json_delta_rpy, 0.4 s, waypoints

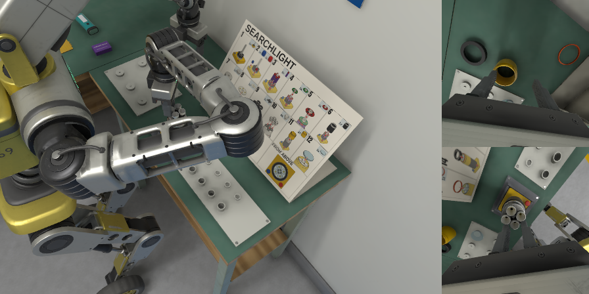R 311 -32 138, 0 0 -100, -62 -78 0, 24. L 486 200 77, 0 0 -100, 39 -92 0, 76. Base. Camera 89 -610 860, 32 46 -83, 87 -49 6

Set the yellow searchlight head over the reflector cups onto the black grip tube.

{"right": {"position": {"x": -0.2, "y": 0.1, "z": 1.1}, "rotation": {"roll": 0.2, "pitch": 0.0, "yaw": 0.9}}, "left": {"position": {"x": -16.7, "y": 19.5, "z": -2.3}, "rotation": {"roll": 0.0, "pitch": 0.1, "yaw": 0.0}}}
